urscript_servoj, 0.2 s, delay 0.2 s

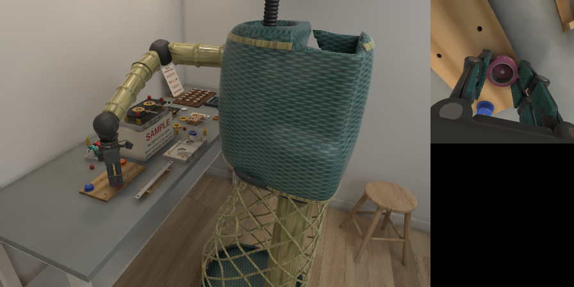R joints 91 -1 70 101 -93 -70 56, 535 268 897, 0 0 -100, -71 70 0, 42. Torso joints 753. Base. Camera -202 945 1575, 36 -79 -49, -91 -42 2
servoj([1.5800, -0.0112, 1.2216, 1.7546, -1.6315, -1.2267, 0.9820])
rq_move(159)
set_torso([0.753])
set_base([0.000, 0.000, 0.0000])

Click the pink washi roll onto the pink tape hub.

servoj([1.5484, -0.0192, 1.1967, 1.7306, -1.6587, -1.2072, 0.9773])
rq_move(185)
set_torso([0.755])
